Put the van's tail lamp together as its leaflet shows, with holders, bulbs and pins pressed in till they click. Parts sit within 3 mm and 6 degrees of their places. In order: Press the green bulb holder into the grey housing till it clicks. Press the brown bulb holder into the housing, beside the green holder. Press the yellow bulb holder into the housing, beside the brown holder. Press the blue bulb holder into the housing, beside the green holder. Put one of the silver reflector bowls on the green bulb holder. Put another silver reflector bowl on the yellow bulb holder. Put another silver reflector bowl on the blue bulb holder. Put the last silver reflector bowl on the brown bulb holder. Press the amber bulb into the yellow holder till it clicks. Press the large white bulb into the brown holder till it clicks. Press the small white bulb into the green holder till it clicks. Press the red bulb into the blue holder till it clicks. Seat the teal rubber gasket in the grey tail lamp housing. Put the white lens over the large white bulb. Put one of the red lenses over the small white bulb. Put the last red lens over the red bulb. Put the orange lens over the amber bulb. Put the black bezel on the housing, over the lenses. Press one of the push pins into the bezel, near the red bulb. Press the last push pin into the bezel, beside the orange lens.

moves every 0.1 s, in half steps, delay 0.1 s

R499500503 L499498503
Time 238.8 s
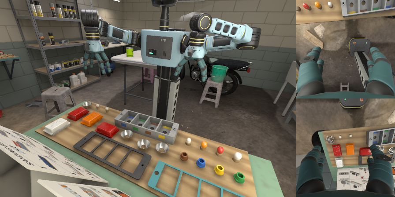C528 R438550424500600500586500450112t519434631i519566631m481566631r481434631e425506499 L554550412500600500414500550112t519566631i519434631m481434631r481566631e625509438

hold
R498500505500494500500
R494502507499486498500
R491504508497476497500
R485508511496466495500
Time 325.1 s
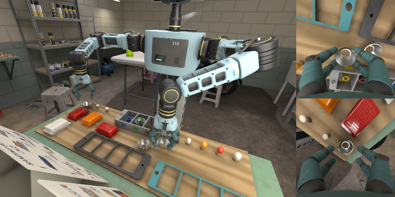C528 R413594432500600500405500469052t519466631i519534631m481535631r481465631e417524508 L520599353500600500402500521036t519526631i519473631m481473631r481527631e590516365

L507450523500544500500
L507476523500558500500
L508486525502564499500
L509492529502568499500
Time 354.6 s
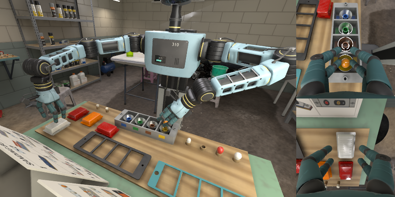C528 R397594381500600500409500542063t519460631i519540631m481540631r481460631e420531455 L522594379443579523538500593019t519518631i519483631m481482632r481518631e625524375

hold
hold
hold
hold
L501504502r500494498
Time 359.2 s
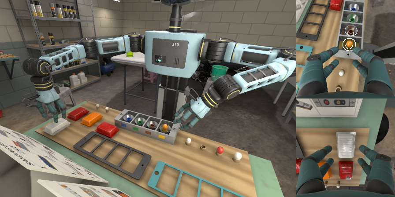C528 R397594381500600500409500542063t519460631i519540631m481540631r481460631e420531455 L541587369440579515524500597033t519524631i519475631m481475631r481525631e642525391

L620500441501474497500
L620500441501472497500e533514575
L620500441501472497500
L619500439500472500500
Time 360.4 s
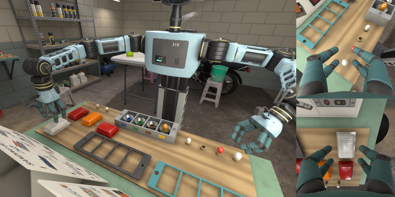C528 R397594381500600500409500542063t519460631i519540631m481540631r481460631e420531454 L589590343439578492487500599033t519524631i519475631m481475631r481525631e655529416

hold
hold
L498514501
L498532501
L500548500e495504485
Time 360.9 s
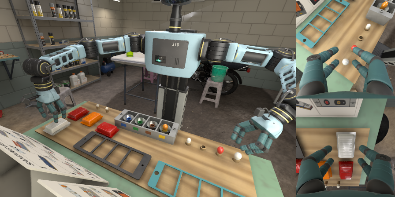C528 R397594381500600500409500542063t519460631i519540631m481540631r481460631e420531454 L589591343439579492486500599033t519524631i519475631m481475631r481525631e655529415

L501554502e494506483
L501546502
L501534502
L501520502
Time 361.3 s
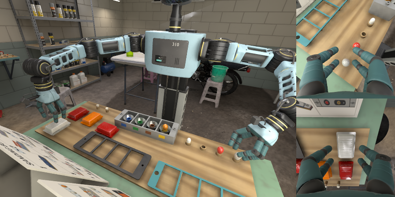C528 R397594381500600500409500542063t519460631i519540631m481540631r481460631e420531454 L589599343439579492487500599033t519524631i519475631m481475631r481525631e654529413

hold
hold
Lt500496500i500505500m500506500r500495500
hold
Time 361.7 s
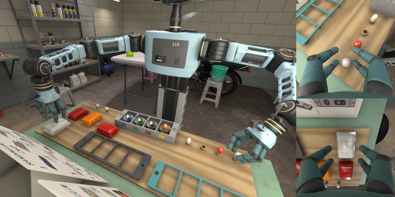C528 R397594381500600500409500542063t519460631i519540631m481540631r481460631e420531454 L589602343439579492487500599033t519524631i519475631m481475631r481525631e653529412

Lt500496500i500505500m500506500r500495500
Lt500499500i500502500m500502500r500499500
Lt500496499i500507498m500507498r500493498
Lt500493498i500511496m500511496r500489496
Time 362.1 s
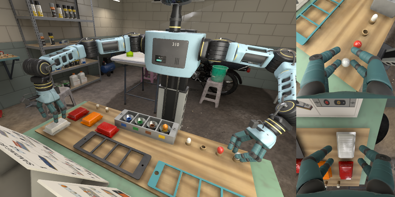C528 R397594381500600500409500542063t519460631i519540631m481540631r481460631e420531454 L589602343439579492487500599024t519520631i519480631m481481631r481520631e653529412

Lt500492497i500512495m500513495r500487495
Lt500495498i500508497r500488496
hold
Lt500500501i500501500m500511496r500490497
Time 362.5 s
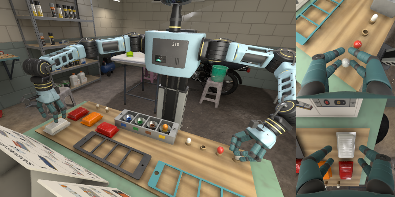C528 R397594381500600500409500542063t519460631i519540631m481540631r481460631e420531454 L589602343439579492486500599005t519512628i519491627m481483631r481518630e653529412

Lt500505503i500490504m500499500r500499501
Lm500499501
hold
hold
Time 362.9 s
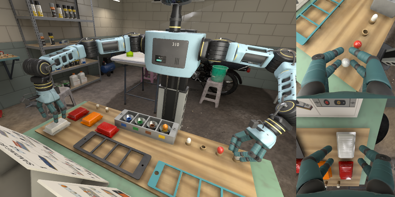C528 R397594381500600500409500542063t519460631i519540631m481540631r481460631e420531454 L589602343439579492486500599013t519516630i519486630m481482631r481519631e653529412

L501476502t500501500r500497500
L499450503m500502500
L494414505m500502499
L484396512m500503499r500497499
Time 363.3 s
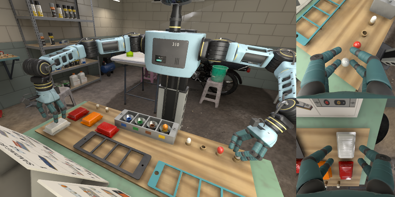C528 R397594381500600500409500542063t519460631i519540631m481540631r481460631e420531454 L589600343439579492486500599018t519517631i519483631m481481632r481519632e654529413

L453410527500508500500
L420438542500516500500m500503499
L395468554500522500500r500497499e490500469
L382488560501524502500m500504498
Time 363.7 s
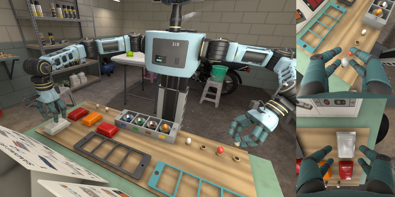C528 R397594382500600500409500542063t519460631i519540631m481540631r481460631e420531454 L585585345439579492488500599019t519517631i519483631m481481632r481518632e655529415

L378496565501522502500
L379500566501522502500
L377500567501524502500m500504499
L376500566501524502500r500496499
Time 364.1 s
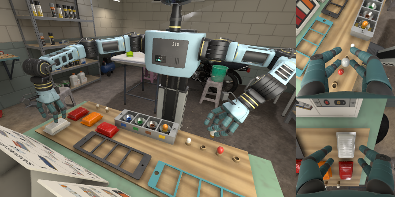C528 R397594381500600500409500542063t519460631i519540631m481540631r481460631e420530454 L563583356439579501503500600019t519517631i519483631m481482631r481518632e652527407

L376500566501524502500m500505499
L376500566499522503500
L379500566499522503500
L377500567499522503500m500505499r500496498
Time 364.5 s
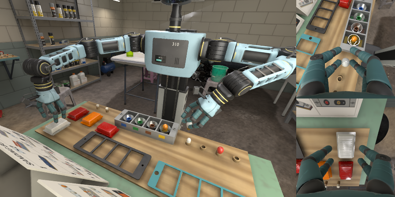C528 R397594381500600500409500542063t519460631i519540631m481540631r481460631e420530454 L542583367440579510516500599019t519518631i519483631m481482631r481518632e644525393

L379500566501522502500e394478407
L378500565501522502500e383478412
L389502559500522500500
L402504551498520501500m500505499r500495499
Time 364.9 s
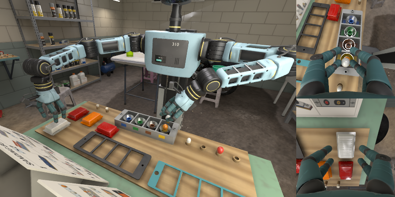C528 R397594381500600500409500542063t519460631i519540631m481540631r481460631e420531455 L522584378441579518529499596019t519518631i519483631m481482631r481518631e628521377

L431512537499514503500
L460518523
L484516512
Lm500506498
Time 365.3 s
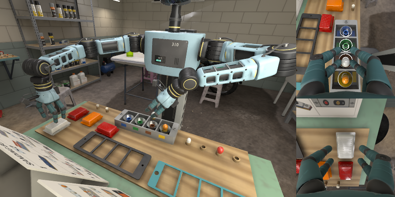C528 R397594381500600500409500542063t519460631i519540631m481540631r481460631e420531455 L508585385443579523538500593019t519518631i519483631m481482632r481518631e613521369

hold
Lr500494498
hold
hold
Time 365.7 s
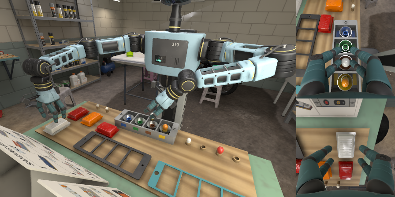C528 R397594381500600500409500542063t519460631i519540631m481540631r481460631e420531455 L507587385443579523538500593019t519518631i519483631m481482631r481518631e612521369

hold
L503500501
hold
L504500500r500494499
Lm500506498
hold
Lr500493498
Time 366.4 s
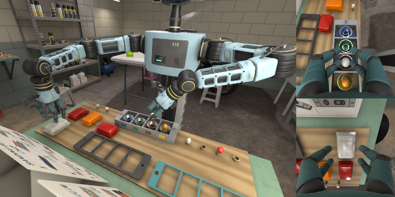C528 R397594381500600500409500542063t519460631i519540631m481540631r481460631e420531455 L508587385443579523538500593019t519518631i519483631m481482631r481518631e613521369

hold
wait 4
L501514502m500507497
L501528502
L503540501
